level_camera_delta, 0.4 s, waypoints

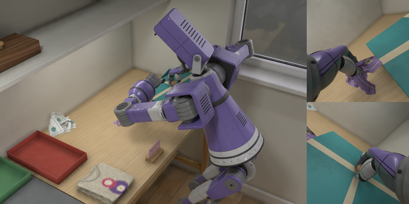R 121 1159 1926, -4 100 -1, -77 -3 64, 13, tips 16 37 122, 21 61 124, 4 69 124, -13 63 122. L -73 1165 1748, -3 100 3, 73 4 -68, 0, tips 16 -39 125, 21 -52 126, 8 -49 126, -13 -47 122. Base. Camera 1281, 0 55 83, 100 0 0

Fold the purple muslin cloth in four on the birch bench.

R502505500500500499487t500523490i499487495m501488496r500499500 L485493505499499500500t503465482i497522489m497512493r500499500 B500500500
